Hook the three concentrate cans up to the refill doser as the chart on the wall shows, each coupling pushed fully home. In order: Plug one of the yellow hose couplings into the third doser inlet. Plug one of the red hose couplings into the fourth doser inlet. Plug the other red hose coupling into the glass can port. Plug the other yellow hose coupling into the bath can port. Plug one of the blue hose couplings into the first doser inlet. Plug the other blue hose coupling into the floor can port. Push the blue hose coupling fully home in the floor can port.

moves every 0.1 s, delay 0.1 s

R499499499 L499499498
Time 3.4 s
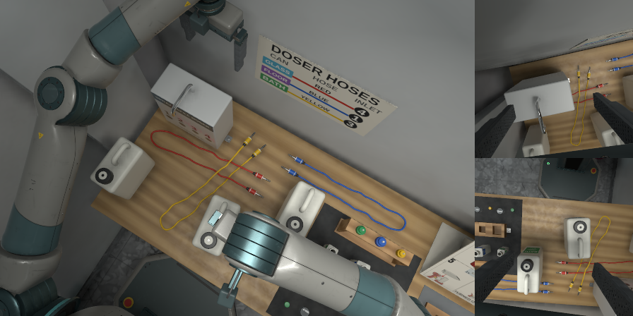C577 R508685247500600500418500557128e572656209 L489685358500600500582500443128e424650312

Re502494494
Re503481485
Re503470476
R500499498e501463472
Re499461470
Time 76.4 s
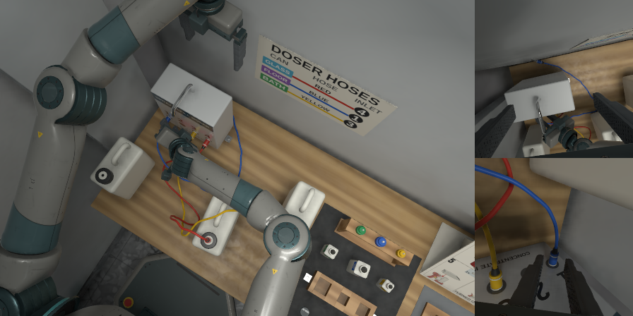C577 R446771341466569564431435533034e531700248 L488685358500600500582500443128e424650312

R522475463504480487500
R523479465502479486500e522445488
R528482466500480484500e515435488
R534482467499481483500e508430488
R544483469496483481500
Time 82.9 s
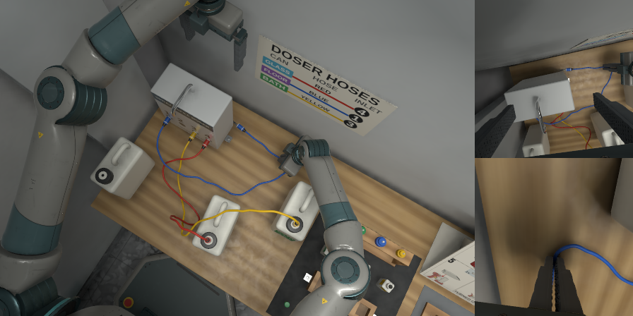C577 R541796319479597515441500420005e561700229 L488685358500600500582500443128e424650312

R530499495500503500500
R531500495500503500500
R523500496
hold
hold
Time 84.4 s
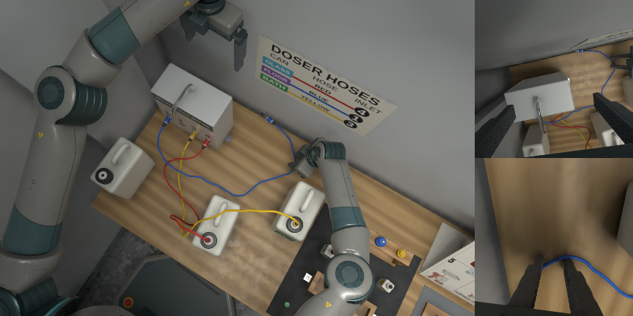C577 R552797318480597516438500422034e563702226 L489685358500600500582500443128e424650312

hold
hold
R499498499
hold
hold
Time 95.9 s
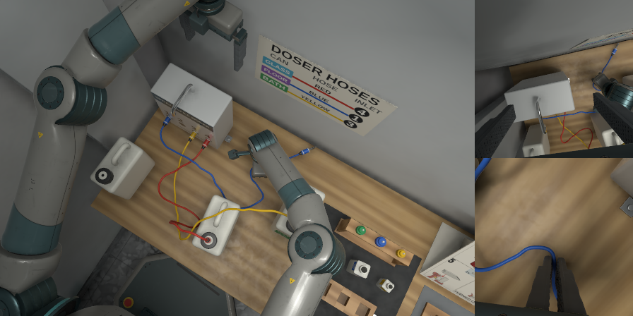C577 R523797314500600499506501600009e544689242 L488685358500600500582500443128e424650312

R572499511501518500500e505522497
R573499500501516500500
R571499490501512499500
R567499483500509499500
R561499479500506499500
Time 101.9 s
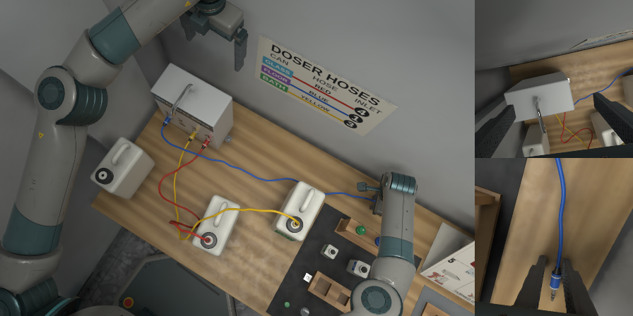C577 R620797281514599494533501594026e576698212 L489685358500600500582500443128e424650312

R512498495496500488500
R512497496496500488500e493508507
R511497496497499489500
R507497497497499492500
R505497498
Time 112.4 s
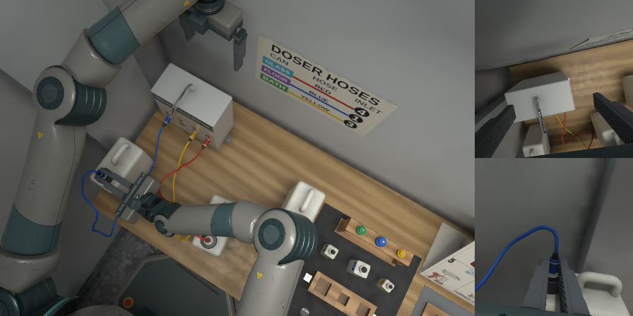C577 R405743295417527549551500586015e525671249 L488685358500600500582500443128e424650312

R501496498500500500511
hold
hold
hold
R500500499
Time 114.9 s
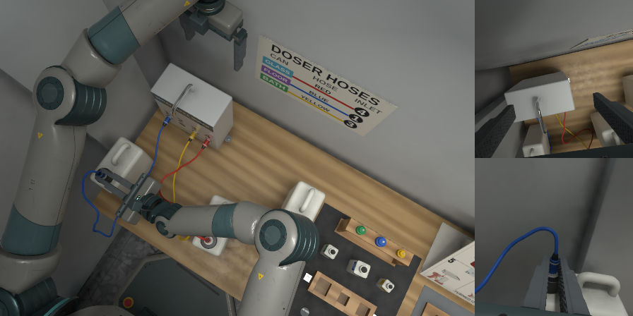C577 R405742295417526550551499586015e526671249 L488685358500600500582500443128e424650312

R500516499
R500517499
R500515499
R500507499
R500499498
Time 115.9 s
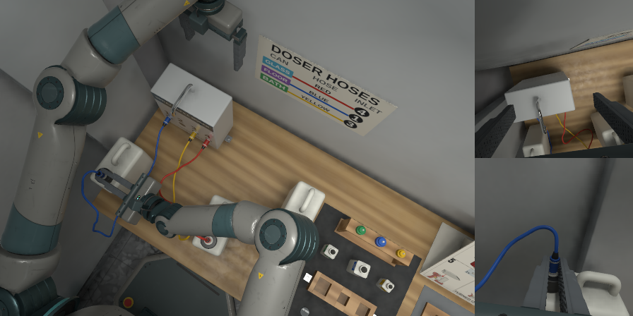C577 R405743295417527549551500586015e526671249 L488685358500600500582500443128e424650312

hold
R501497498500500500511
hold
R501498498
hold
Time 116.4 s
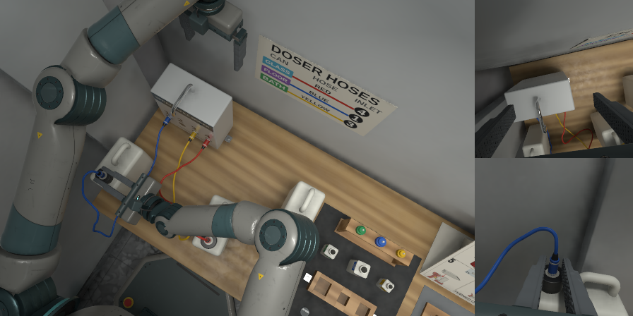C577 R405742295417527549551499586026e526670249 L488685358500600500582500443128e424650312

hold
hold
hold
hold
hold
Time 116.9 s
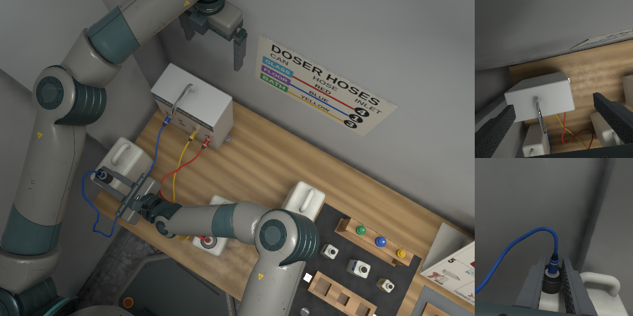C577 R405742295417527549551500586026e526670249 L488685358500600500582500443128e424650312

hold
R500499498500500500474
hold
hold
hold
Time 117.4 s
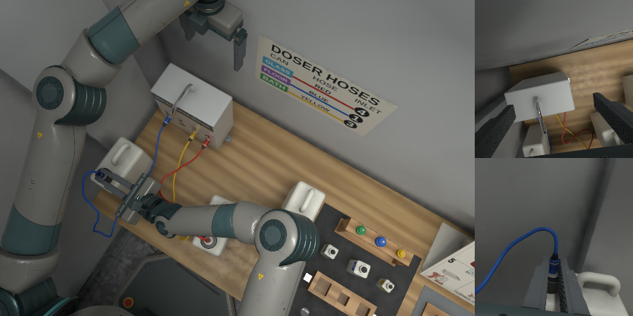C577 R405742295417527549551500586015e526670249 L488685358500600500582500443128e424650312

hold
hold
R500504498
R500508498e502510501
R500513498e500514502
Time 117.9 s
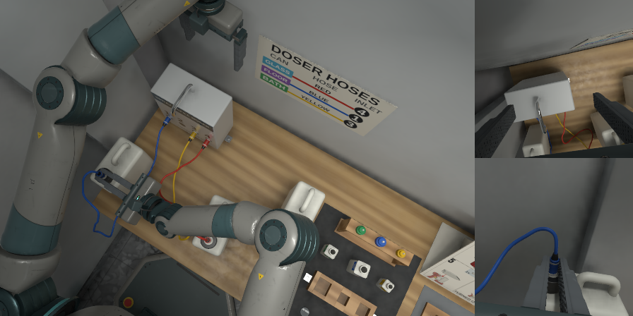C577 R405742295417527550551500586014e526670249 L488685358500600500582500443128e424650312

R500517499e500514502
Re498511502
R500516499
R500507498
R500499498
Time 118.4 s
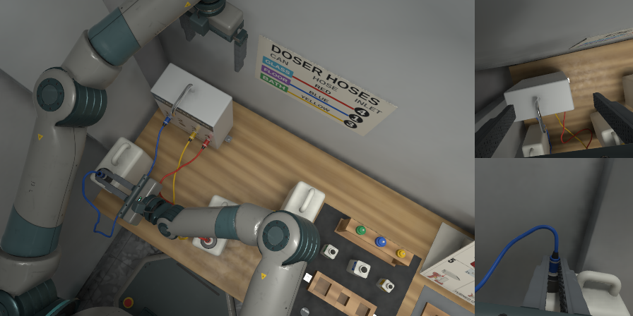C577 R405743295417522550551499586015e527676249 L489685357500600500582500443128e424650312

R500497498
hold
hold
hold
hold
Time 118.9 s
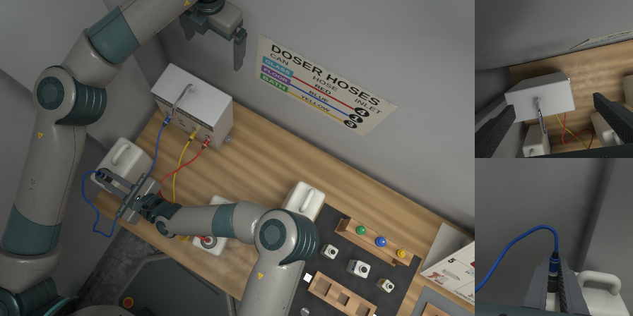C577 R405743295417527549551500586015e526671249 L488685358500600500582500443128e424650312

hold
R500490498
R500482498e502487497
R500472498e502480495
R500466498e505476493
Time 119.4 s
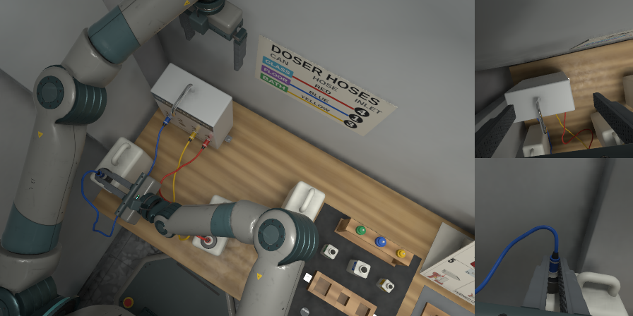C577 R405741295418529549551500586015e525669248 L488685358500600500582500443128e424650312

R499465496e505481493
R497475496500499501500e502486495
R496488497e500493498
Re499499500
hold
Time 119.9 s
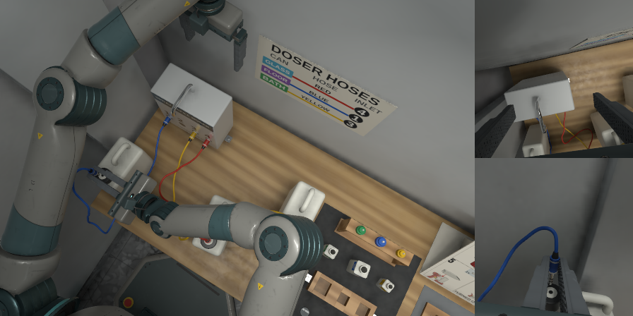C577 R404731294417527549551500586014e525659246 L488685358500600500582500443128e424650312

hold
hold
hold
hold
R502504500
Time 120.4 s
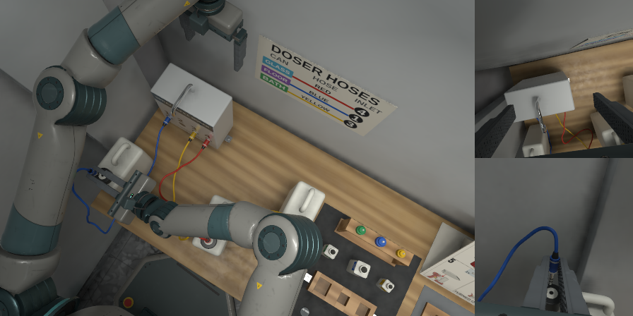C577 R404731294417527549550500586014e524659246 L488685358500600500582500443128e424650312

R503509501
R503514501
R502515500
R502516499
R501517499
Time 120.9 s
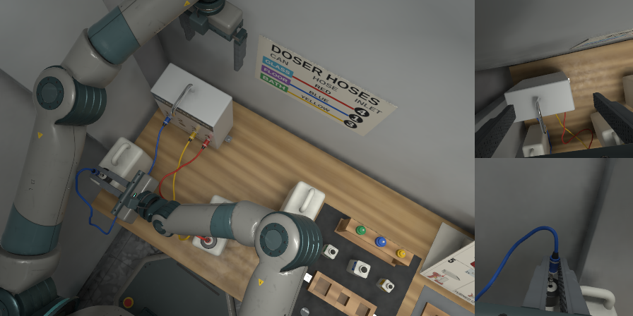C577 R405735295417527549550500586014e525663247 L488685358500600500582500443128e424650312

R500517498
R500517498
R500519498
R500520498
R500522499
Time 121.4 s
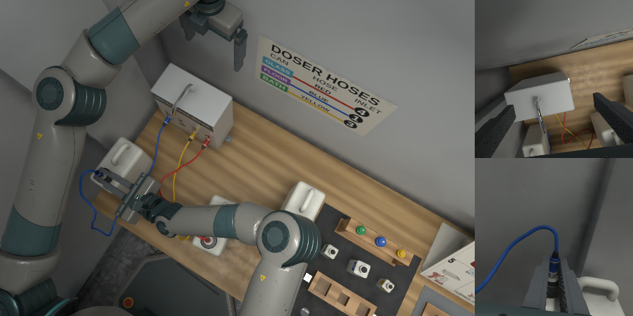C577 R405740295416524549551500586015e526671248 L489685357500600500582500443128e424650312

R500524499
R500516499
R500513499
R500506499
R500499499
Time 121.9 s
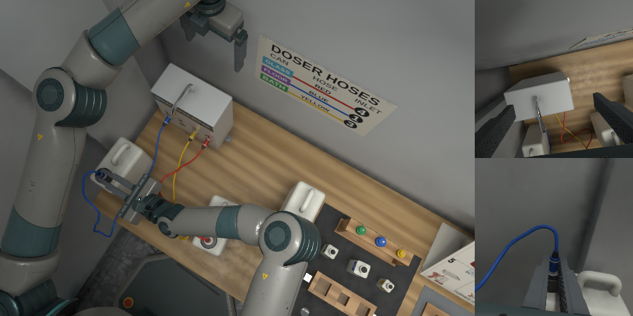C577 R405743295416523549551499586015e528677249 L489685357500600500582500443128e424650312

R500497499
hold
hold
hold
hold
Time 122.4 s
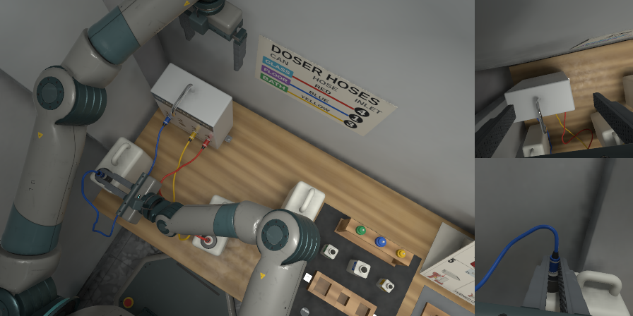C577 R405743295417527548550500586014e527673249 L488685358500600500582500443128e424650312

hold
R500497498501500500511
hold
hold
hold
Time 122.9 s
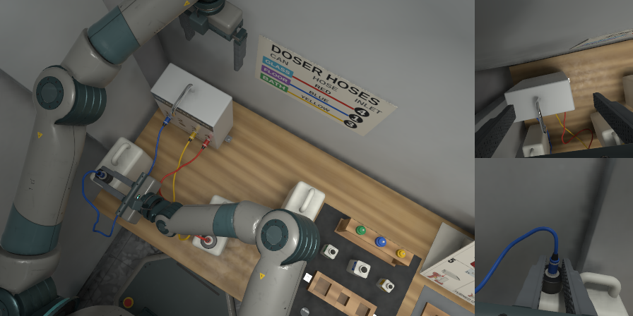C577 R405742295417527549550500586025e526672249 L488685358500600500582500443128e424650312

hold
hold
hold
R500499498499500500500
R500498498e502499499
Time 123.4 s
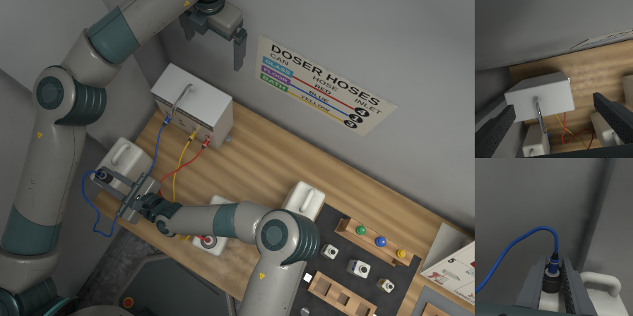C577 R405743295417527549550500586025e526672249 L488685358500600500582500443128e424650312

Re502499499
hold
hold
hold
R500499499500500500474
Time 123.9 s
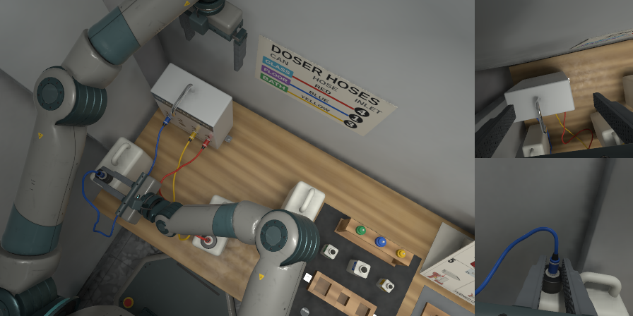C577 R405742295417527548550500586025e526671248 L488685358500600500582500443128e424650312

hold
hold
hold
hold
hold
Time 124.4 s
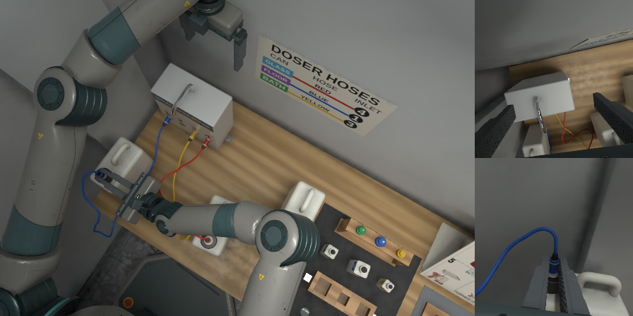C577 R405742295417527548550501586015e526671248 L488685358500600500582500443128e424650312

R500503499
R500508499
R500512499
R500516499
hold
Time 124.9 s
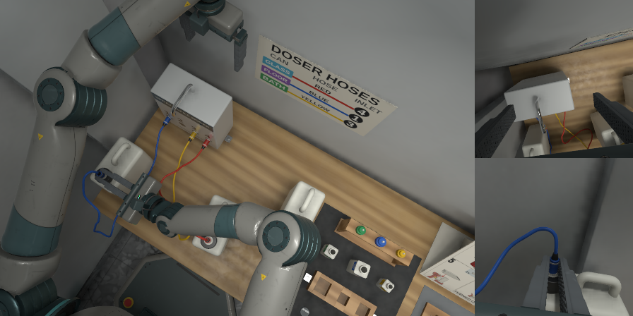C577 R405742295416525549550500586015e527673248 L489684357500600500582500443128e424650312

R500515498
R500507498e494490501
R500499498e493482500
R500498498497500496500e493482500
hold
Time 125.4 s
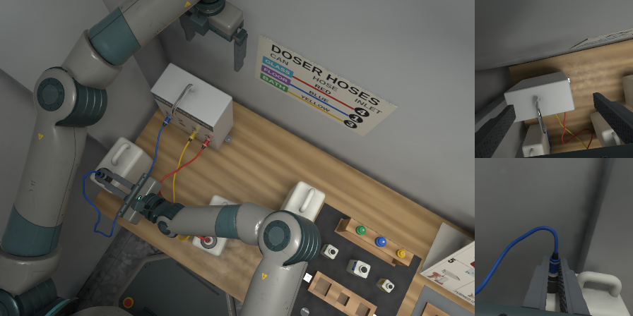C577 R405743295416525549550500586015e527675249 L488685358500600500582500443128e424650312

R500497498
hold
hold
hold
hold
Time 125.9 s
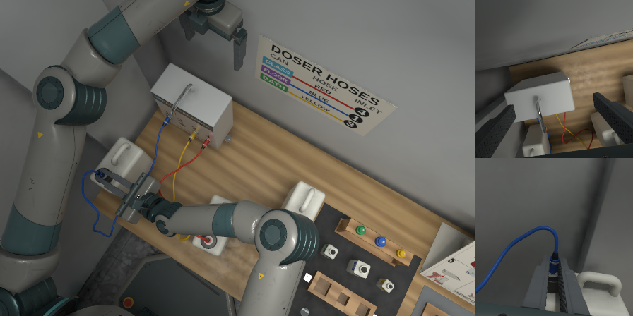C577 R405743295417527548551501586015e526671249 L488685358500600500582500443128e424650312

hold
hold
R500496498
hold
hold
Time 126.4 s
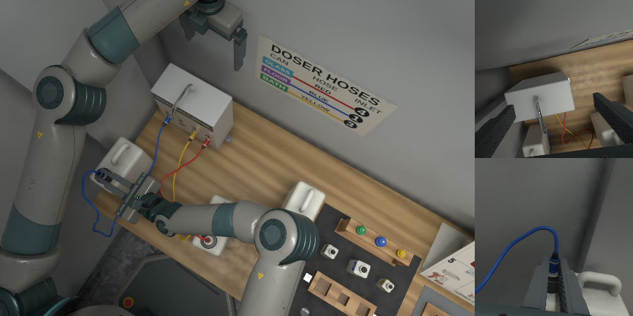C577 R405743295417527548551500586015e526671249 L488685358500600500582500443128e424650312

R500496498500500501511
hold
R501499497
R501500498500500500500
hold
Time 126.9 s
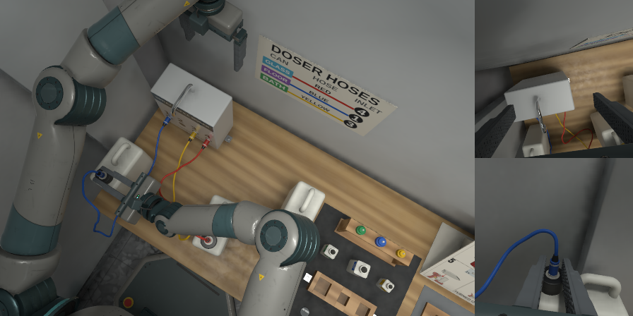C577 R405742295417527548551501586026e526670248 L488685358500600500582500443128e424650312

hold
R500500498
hold
hold
R500499498
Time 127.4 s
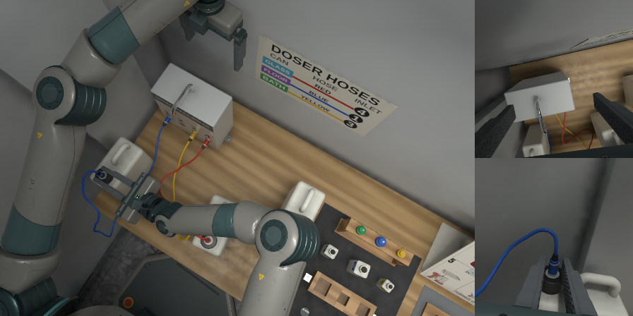C577 R405742295417527549551501586026e526670248 L488685358500600500582500443128e424650312

hold
R500500498
hold
hold
R500500499
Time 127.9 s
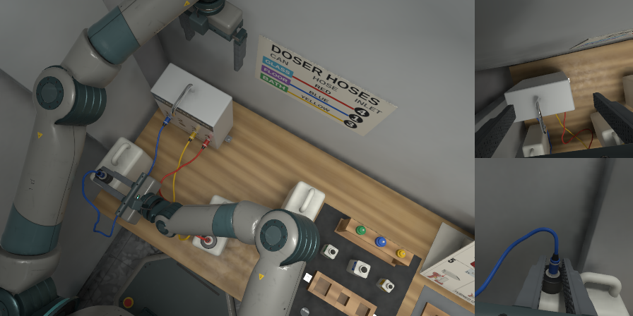C577 R405742295417527549551501586026e526671249 L488685358500600500582500443128e424650312

R500500499
R500500499
hold
hold
R500499498500500500474
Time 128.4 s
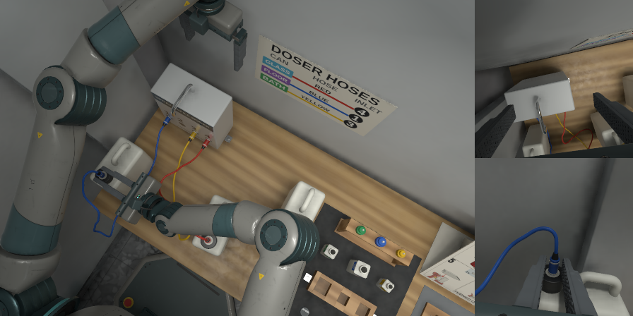C577 R405742295417527548551501586026e526671249 L488685358500600500582500443128e424650312

hold
hold
hold
hold
hold
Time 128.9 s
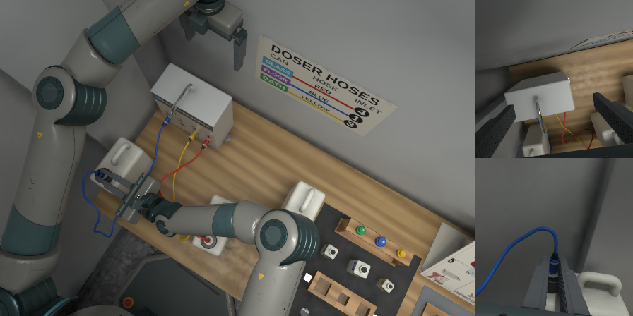C577 R405742295417527549551501586015e526671249 L488685358500600500582500443128e424650312

R500504498
R500508498
R500512498
R500516498
R500517498
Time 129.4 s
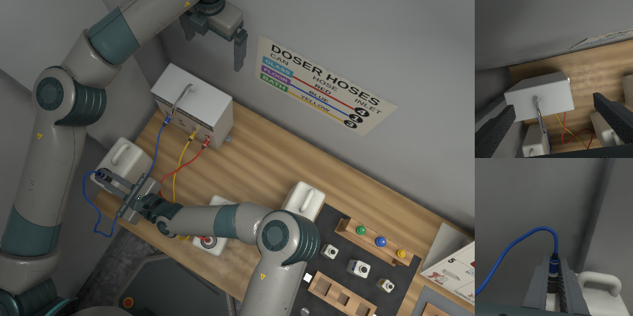C577 R405743295416525549551500586015e527673249 L489685357500600500582500443128e424650312

R500515498
R500508498
R500500498e492481500
R500498498e492480500
Re493484500
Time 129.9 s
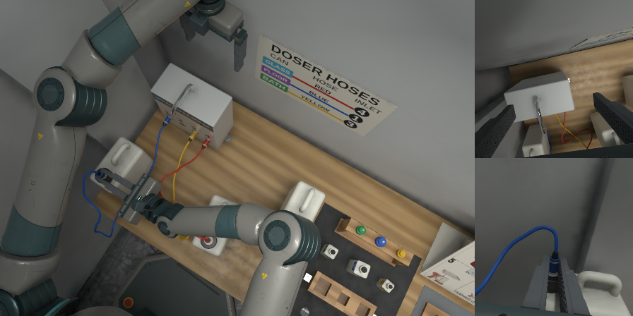C577 R405743295416524549551500586015e527676249 L488685358500600500582500443128e424650312

hold
hold
R500498498500500499500
hold
R500497498
